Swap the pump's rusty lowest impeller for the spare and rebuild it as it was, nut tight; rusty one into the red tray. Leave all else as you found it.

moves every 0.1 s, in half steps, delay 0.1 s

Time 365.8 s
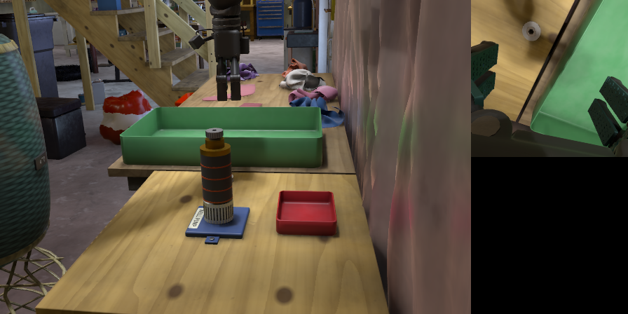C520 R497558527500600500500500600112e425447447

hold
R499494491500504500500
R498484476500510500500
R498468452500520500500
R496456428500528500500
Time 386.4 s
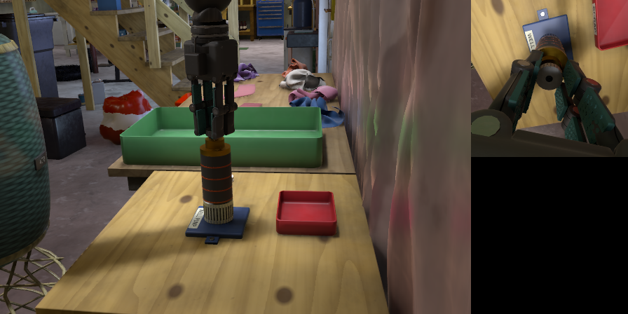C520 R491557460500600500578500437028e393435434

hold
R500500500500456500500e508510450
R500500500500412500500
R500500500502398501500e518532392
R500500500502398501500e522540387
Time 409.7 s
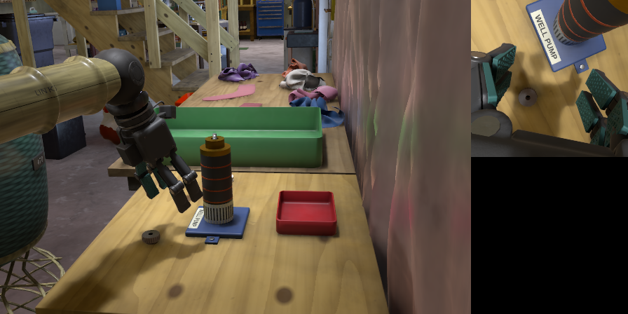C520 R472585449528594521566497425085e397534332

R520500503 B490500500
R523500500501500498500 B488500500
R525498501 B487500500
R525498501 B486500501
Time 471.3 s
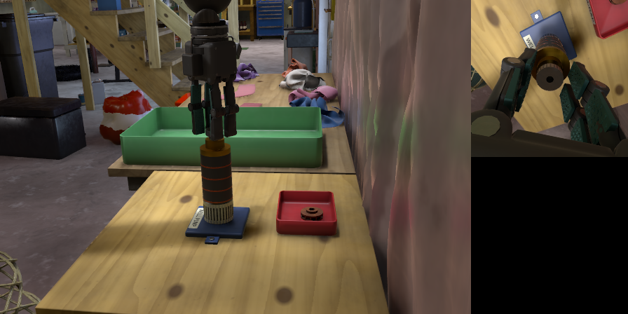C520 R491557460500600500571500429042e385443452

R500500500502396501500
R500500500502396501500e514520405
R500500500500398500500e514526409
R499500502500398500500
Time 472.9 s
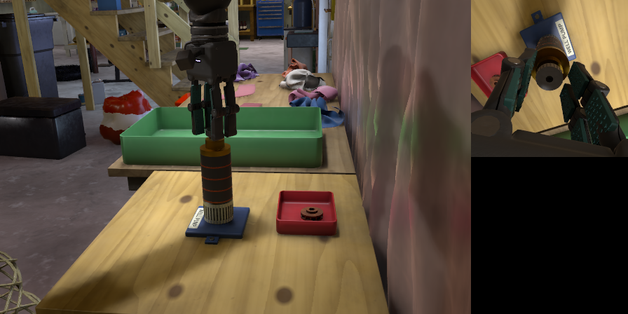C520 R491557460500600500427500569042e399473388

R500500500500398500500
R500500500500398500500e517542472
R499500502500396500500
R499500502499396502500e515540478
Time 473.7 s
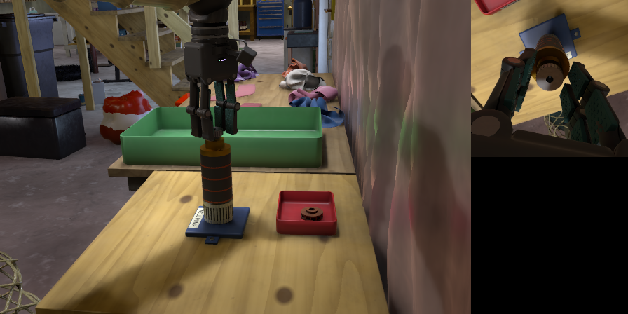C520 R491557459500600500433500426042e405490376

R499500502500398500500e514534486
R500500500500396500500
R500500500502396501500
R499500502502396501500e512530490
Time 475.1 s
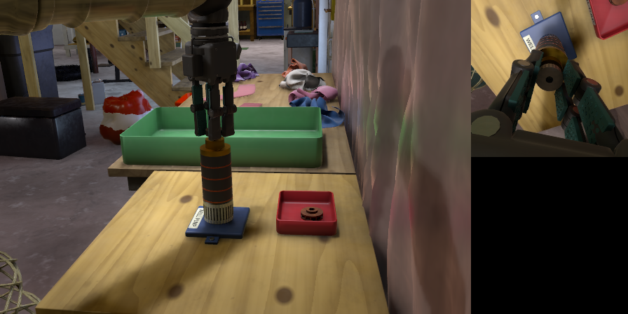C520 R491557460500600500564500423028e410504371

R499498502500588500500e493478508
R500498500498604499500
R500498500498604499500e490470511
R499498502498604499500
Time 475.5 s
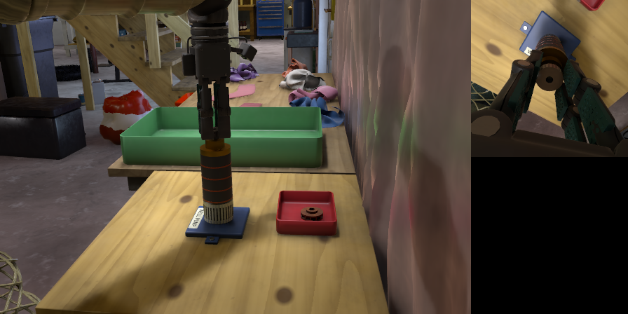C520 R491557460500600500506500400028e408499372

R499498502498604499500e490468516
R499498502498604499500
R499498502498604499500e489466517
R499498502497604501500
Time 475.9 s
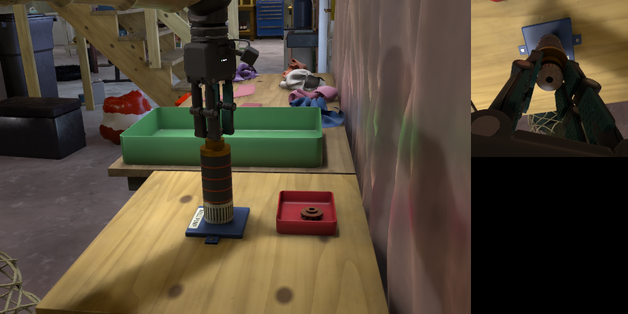C520 R491557459500600500433500426028e406493375

R499498502499606502500
R499498502497606501500e487464523
R499498502497604501500
R499498502500604500500
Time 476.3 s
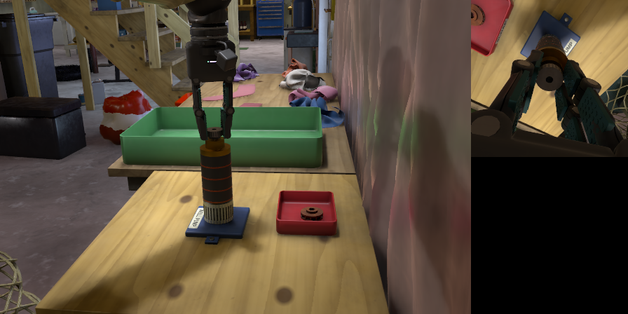C520 R491557459500600500400500497028e403485379

R499498502500604500500e487460529
R499498502499604502500
R499498502500604500500e485460535
R501498503500604500500
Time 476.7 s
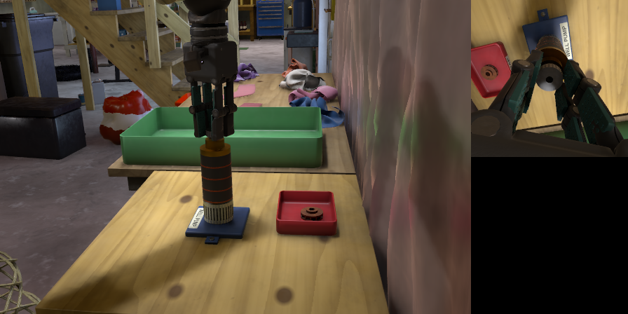C520 R491557460500600500428500569028e399476385

R501498503500604500500e484456543
R501498503500604500500
R501498503500604500500e484456550
R502498501500604500500
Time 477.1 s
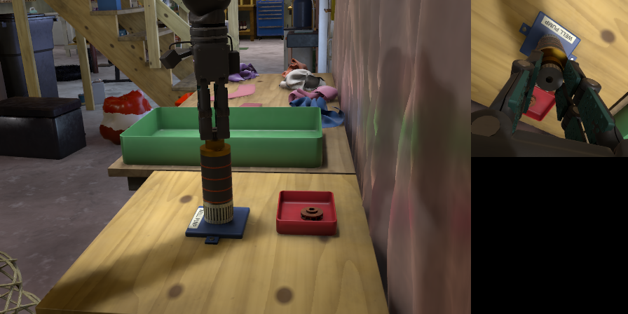C520 R491558460500600500499500600027e396466395

R502498501500604500500e482456560
R502498501500604500500
R502498501498604499500e483460570
R502498501498604499500
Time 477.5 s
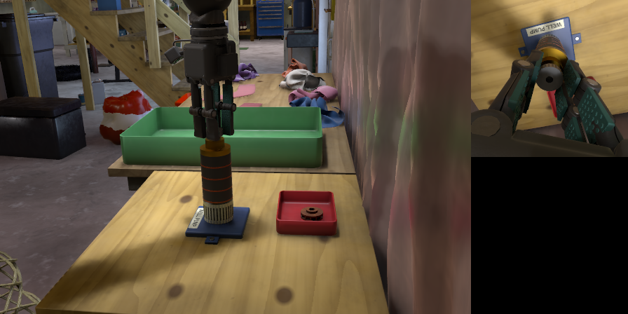C520 R491558460500600501571500571027e392456408

R500498500498604499500
R500498500498604499500e485466586
R500498500497604501500
R500498500497604501500e487474593
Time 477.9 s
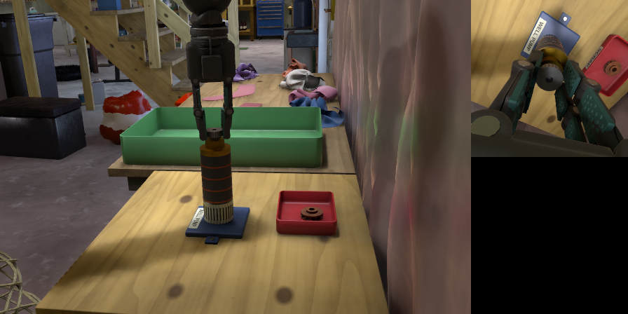C520 R491558460500600501600500508027e388448425

R500498500497604501500
R500498500497604501500e491484599
R500498500497604501500
R500498500497602501500e495496600
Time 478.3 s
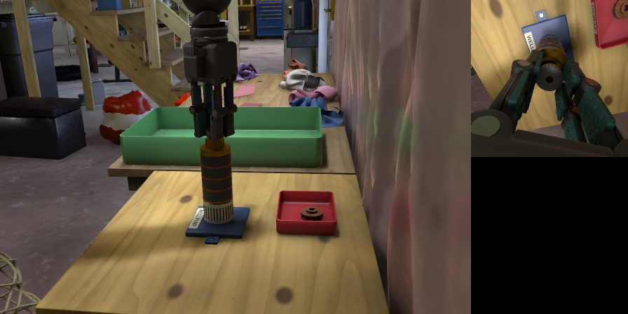C520 R491558460500600501569500427027e386444445

R499498502497596501500
R499498502497560501500
hold
hold
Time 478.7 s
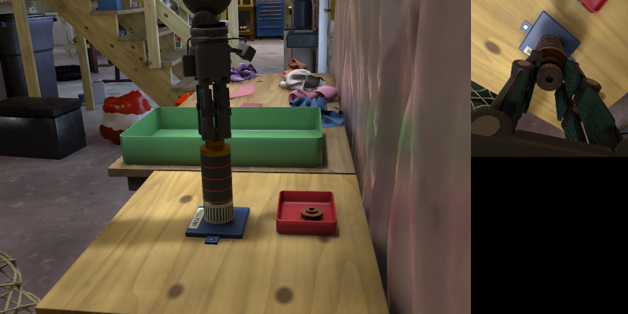C520 R491558460500600500519500402027e385443463

hold
R500498500499456502515e502498454
R500498500499412502500
R498498499500396500500e505502406
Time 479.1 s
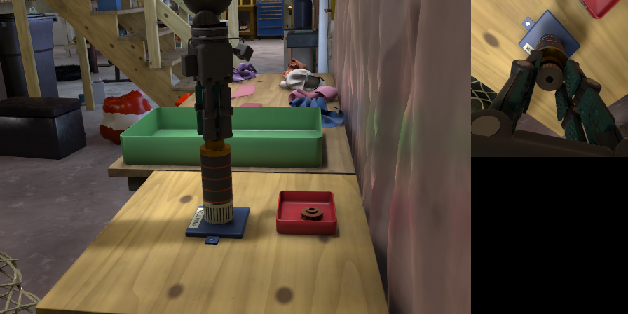C520 R491558460500600500540500409034e385443459

R499500502500396500500
R499500502500396500500e510514403
R500500500500398500500
R501500498502398501500e514524405
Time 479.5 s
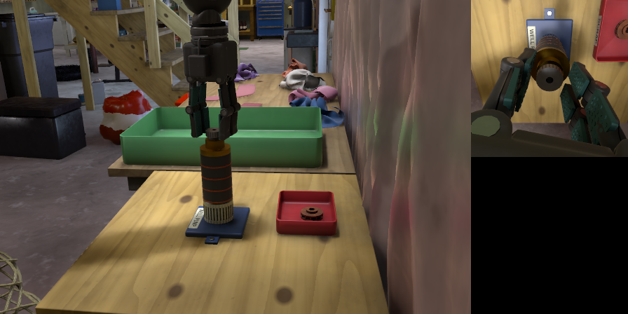C520 R491558460500600500594500465043e387445439

R499500502501398503500
R500500500500398500500e517532413
R500500500500398500500
R500500500502398501500e518540421
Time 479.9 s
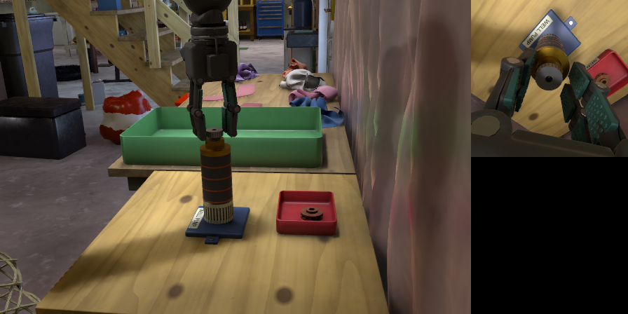C520 R491557460500600500591500542043e389450419

R499500502501396503500
R500500500499396502500e521544431
R499500502500398500500
R499502502502398501500e519546441
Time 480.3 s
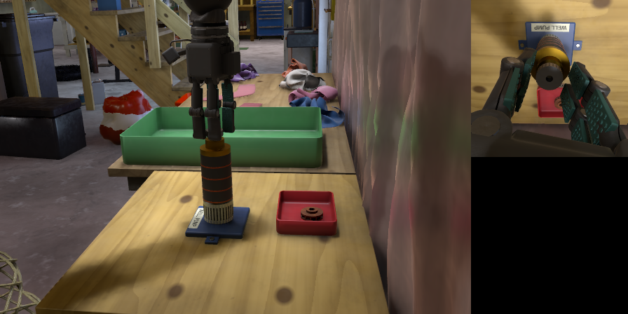C520 R491557460500600500534500594043e393459403

R499500502502398501500
R500500500500398500500e519548449
R499500502500398500500
R500500500500398500500
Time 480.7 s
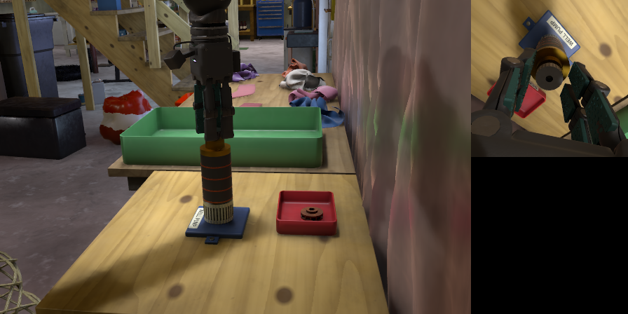C520 R491557460500600500458500591043e397469391

R500500500500396500500e518546462
R499500502499396502500
R500502500501398503500e517544470
R499500502502398501500
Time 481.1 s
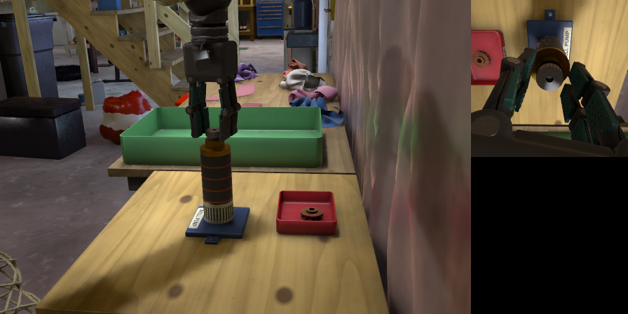C520 R491557460500600500406500533043e401479383

R499500502500398500500e515540476
R499500502500398500500
R499502502500396500500
R500500500500396500500e513536481
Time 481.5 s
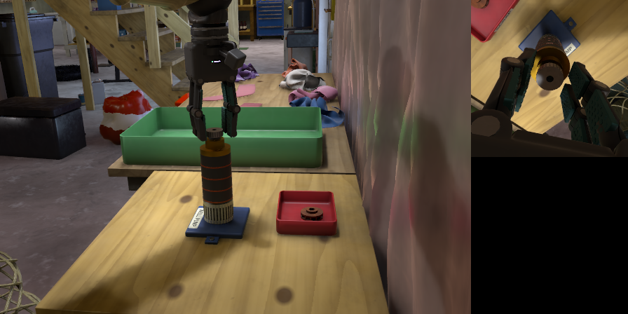C520 R491558460500600500410500457043e404488378

R500498500500398500500
R500500500501398503500e514534484
R499500502501396503500
R499500502500396500500e511532487
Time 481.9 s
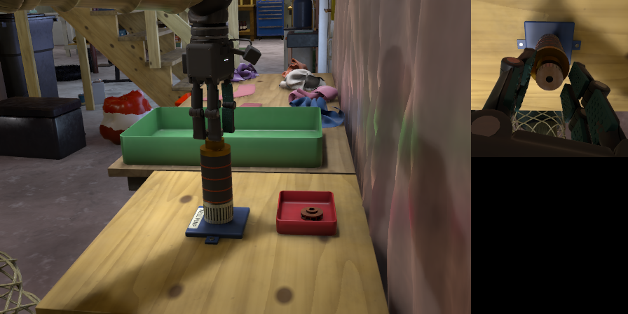C520 R491557460500600500467500406043e407495374

R499500502500398500500
R499500502500398500500e510528491
R499500502502402501460
R500500500500434500460
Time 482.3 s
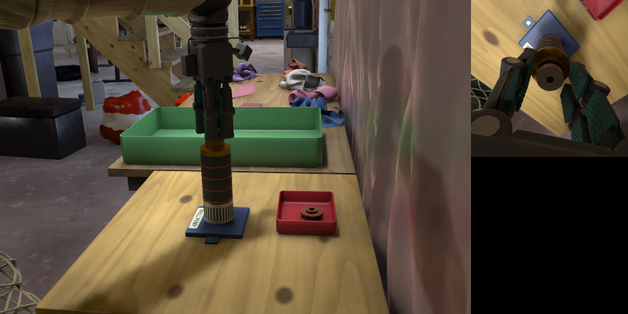C520 R491557460500600500543500410042e409501372

R500498500500468500463
R499498502500486500500
hold
hold
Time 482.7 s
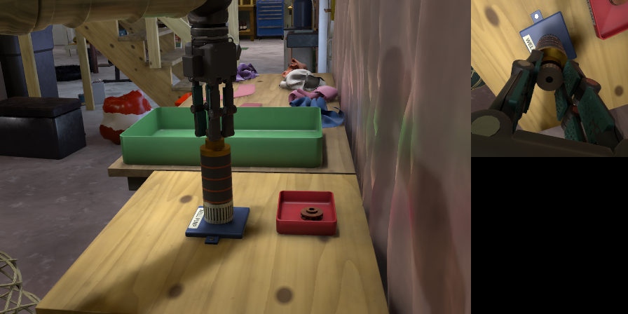C520 R491558460500600500564500423027e410503371

R499498502500546500500e497496501
R499500502500590500500
R499500502500604500500e491474507
R499500502500604500500
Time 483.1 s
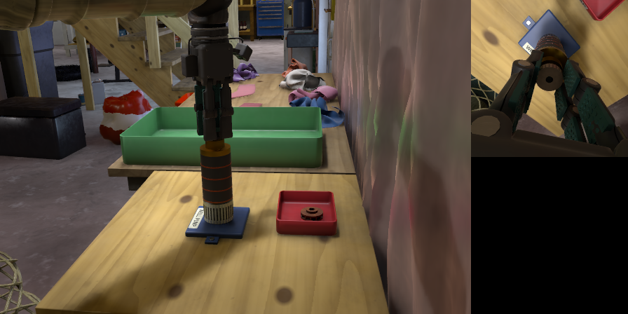C520 R491558460500600500526500403027e409502372

R499500502500604500500e490470511
R499500502498604499500
R499500502498604499500e489470513
R499500502498604499500
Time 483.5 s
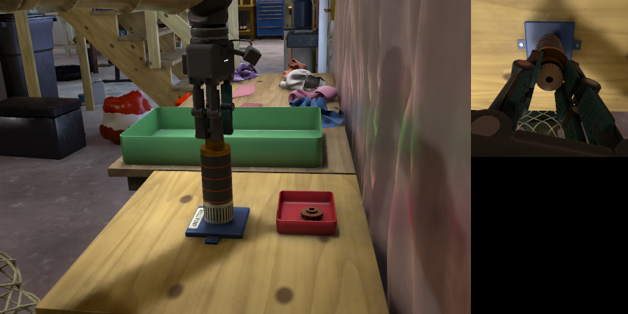C520 R491558459500600500449500414027e407495374

R499500502498604499500e487466517
R499500502498606499500
R499500502498604499500e487464523
R499500502498604499500
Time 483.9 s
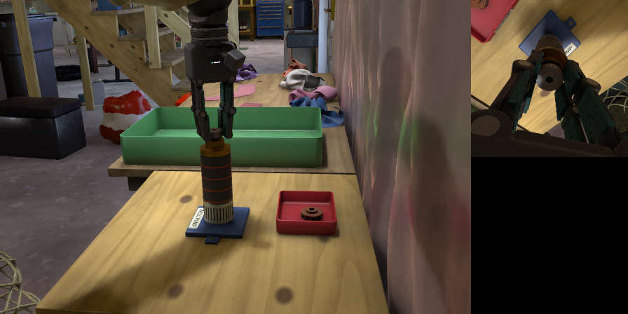C520 R491558459500600501403500477027e404488377

R499500502498604499500e488460527
R499500502497604501500
R499500502497604501500e486458533
R499500502497604501500
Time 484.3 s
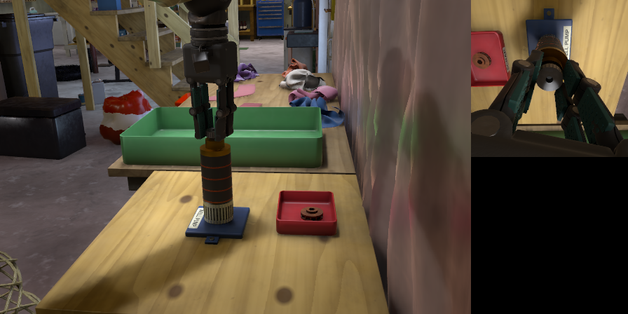C520 R491558460500600500416500553027e401479383

R499500502498604499500e484456539
R499500502498604499500
R499500502497604501500e485454548
R499500502497606501500
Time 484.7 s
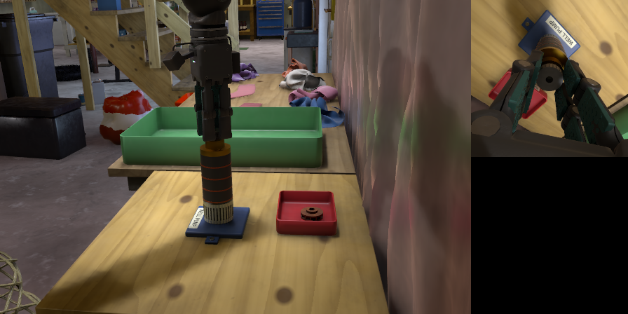C520 R491558460500600500479500598027e397470391

R499500502498606499500e482454555
R499500502498604499500
R500500500497602501500
R500500500497604501500e483458570
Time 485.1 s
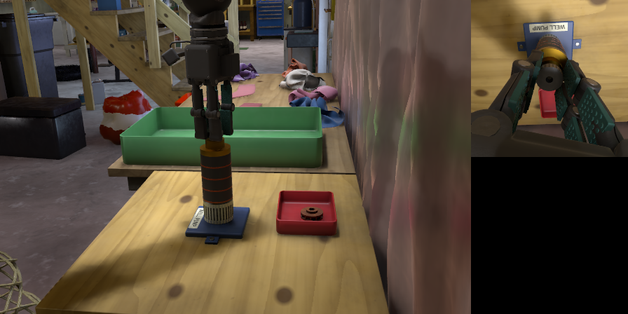C520 R491558460500600501556500583027e393460403

R499500502498604499500
R500498500497604501500e483462581
R500498500497604501500
R500498500497604501500e487468589
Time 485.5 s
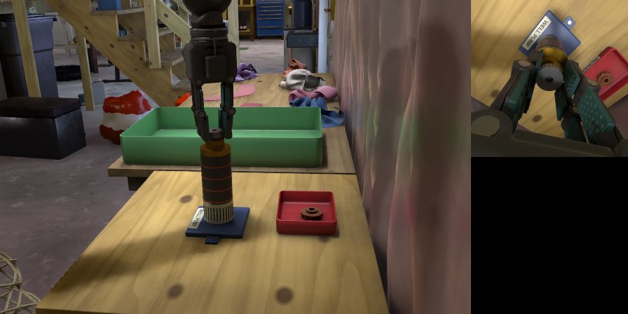C520 R491558460500600501598500518027e390451418

R500498500497604501500
R500498500497604501500e488478596
R499498502497604501500
R499498502497604501500e494488598
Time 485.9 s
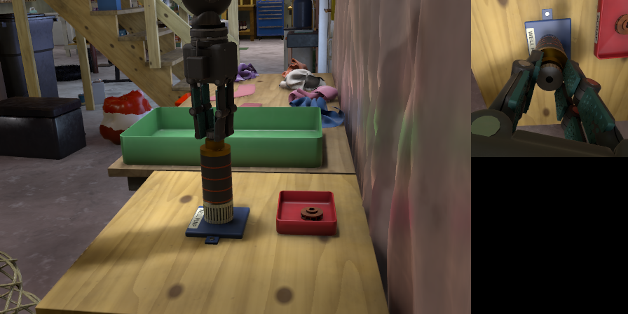C520 R491558460500600501581500442027e387445438

R499498502497604501500
R499498502499596502500
R499498502499560502500
hold
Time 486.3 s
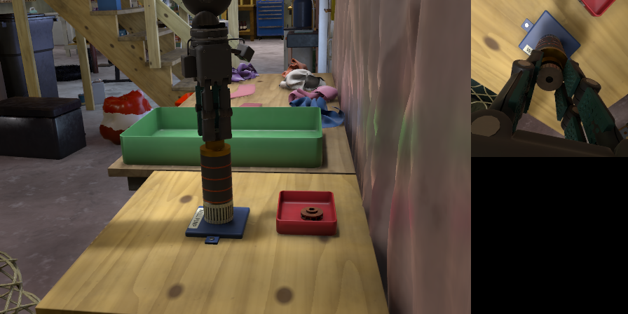C520 R491558460500600500521500402027e385443459

hold
hold
R499498502499454502515e502500454
R499498502499410502500
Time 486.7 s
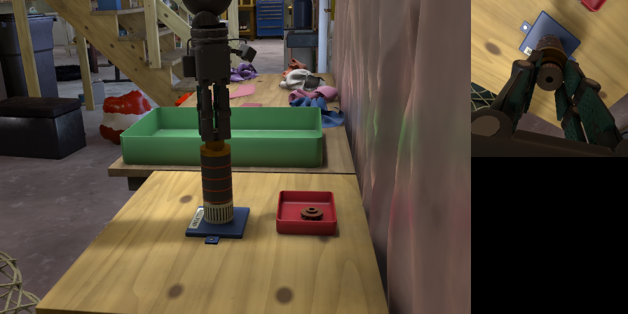C520 R491558460500600500522500403027e385443462

R500498500500394500500e507504398
R500500500500392500500
R500500500502392501500e511516400
R500500500502394501500e513522400
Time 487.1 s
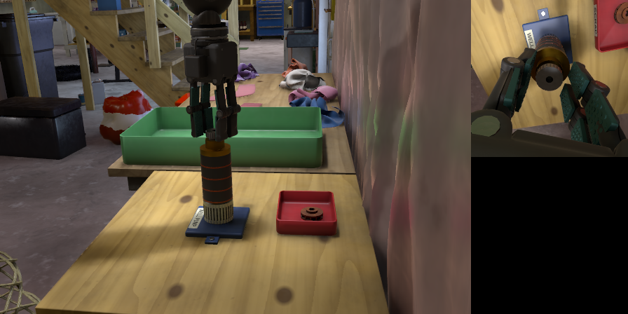C520 R491558460500600500586500449042e386444442

R500500500500396500500
R500502500500394500500e516532410
R499500502499394502500
R498500499501394503500e518540415
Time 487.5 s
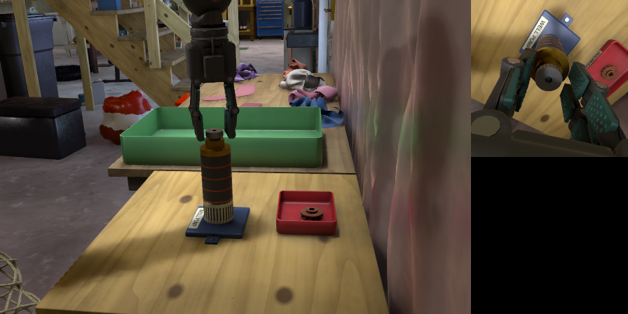C520 R491558460500600500596500527042e389450422

R499500502502394501500
R500500500502396501500e519544426
R500500500500396500500
R500500500500394500500e521548437
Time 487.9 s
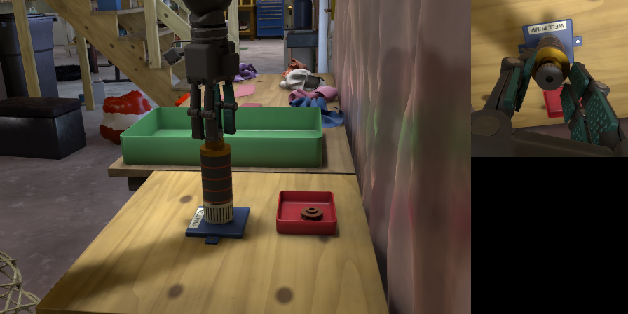C520 R491558460500600500547500588042e393459404

R499500502500394500500
R499502502500394500500e521550448
R499500502499394502500
R500500500501394503500e520548458
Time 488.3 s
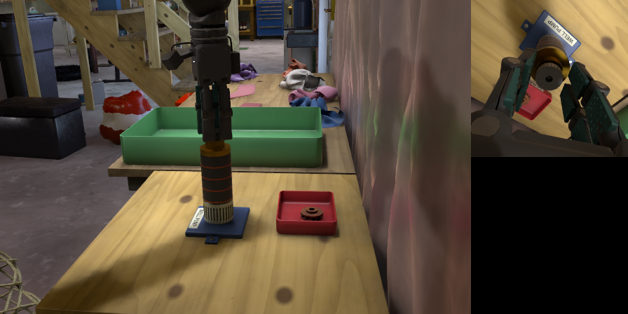C520 R491558460500600500468500595042e397469392

R500500500502394501500
R500500500500394500500e518544464
R499500502500394500500
R499502502500396500500e517542472
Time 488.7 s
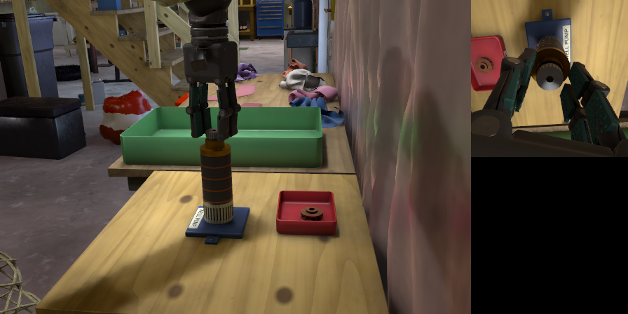C520 R491558460500600500409500542042e401479383

R499500502500396500500
R500500500502394501500e515540478
R499500502499394502500
R499500502500394500500e515538482
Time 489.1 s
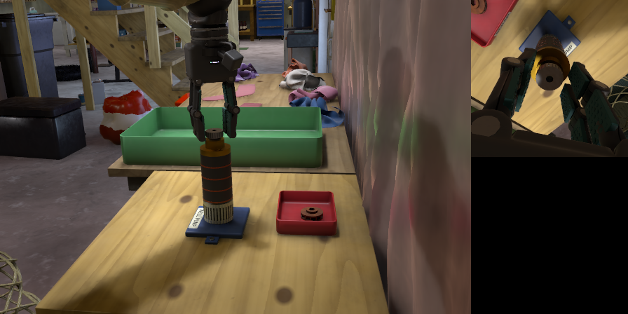C520 R491558460500600500404500473042e404488378

R499498502500394500500
R500500500502394501500e514536484
R500500500502394501500
R500500500500400500460e510530489
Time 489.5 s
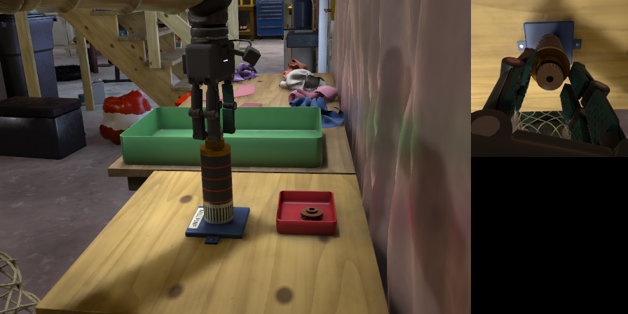C520 R491558460500600500463500407042e407495374

R499500502500430500460
R499500502500466500462
R499500502500488500500
hold
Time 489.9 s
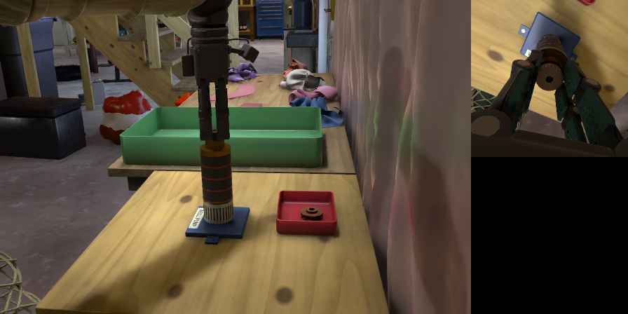C520 R491558459500600500506500400028e409500372

hold
R499500502500544500500
R499500502500586500500e493478508
R499500502500600500500
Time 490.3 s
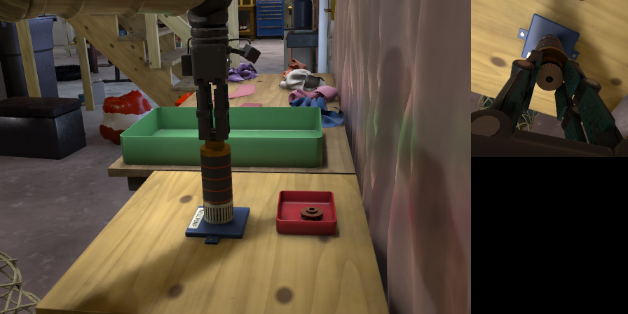C520 R491558459500600500484500401027e408498373

R499500502500602500500e491472514
R499500502498606499500
R499500502498608499500e489466517
R499500502500608500500
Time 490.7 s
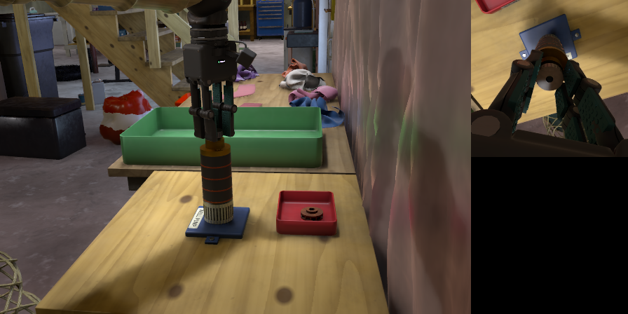C520 R491558460500600500420500440028e406492375

R500500500500606500500
R499500502500606500500e487464523
R499500502498606499500
R500500500500608500500e486462527
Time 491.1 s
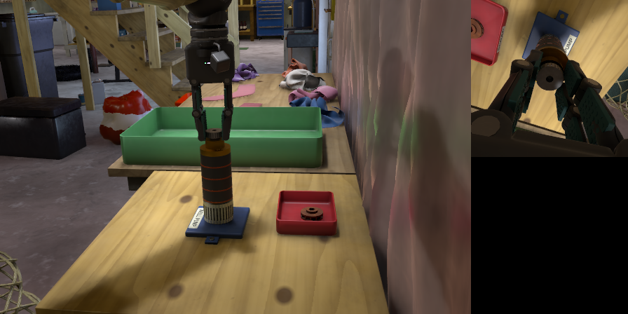C520 R491558460500600500401500513028e403485379

R500498500500608500500
R499498502500606500500e484458532
R499498502498608499500
R500496500498610499500e483454541
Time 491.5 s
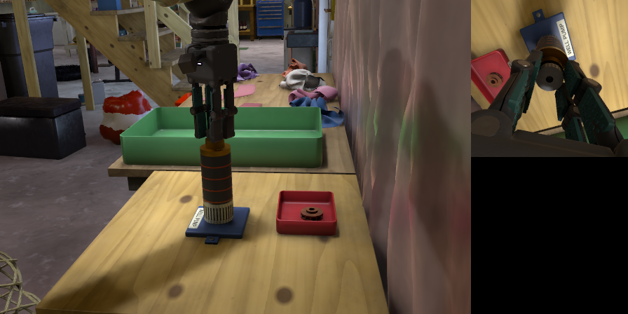C520 R491558460499600500438499579028e400476385

R499496502498608499500
R500496500500606500500e481454546
R500496500498600499500
R500496500498564499500
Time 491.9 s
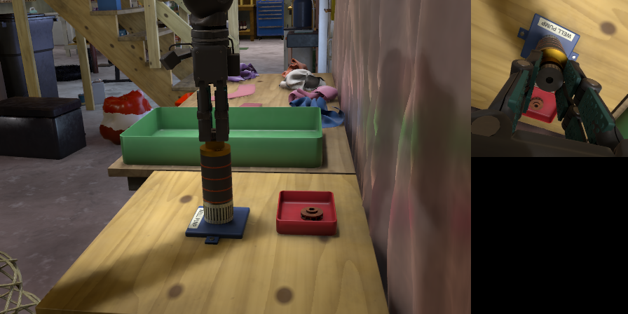C520 R491558460499600500512500599028e396467394

hold
R500496500500510500500
hold
R499496502498508499500
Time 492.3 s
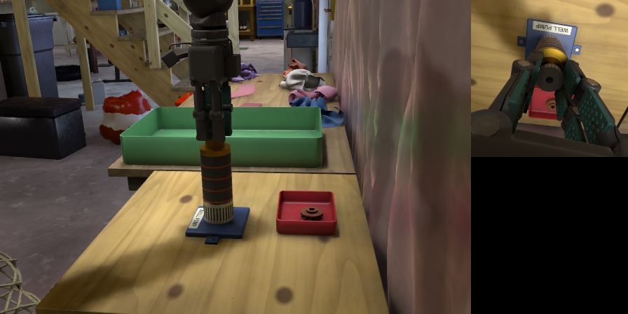C520 R491558460499600500530500595027e395463399

R499496502498544499500e492482523
R499496502498578499500
R500496500500560500500
R500496500500526500500
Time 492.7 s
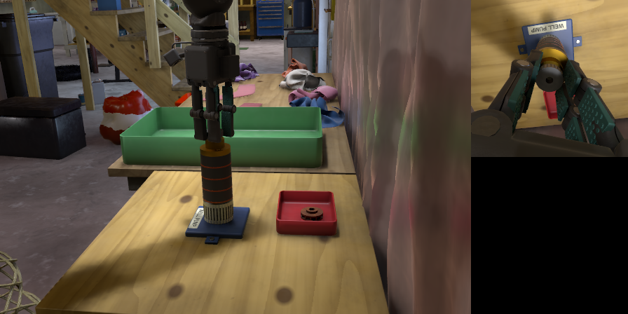C520 R491558460500600500561500580028e393460403

hold
hold
R500496500498502499525
hold
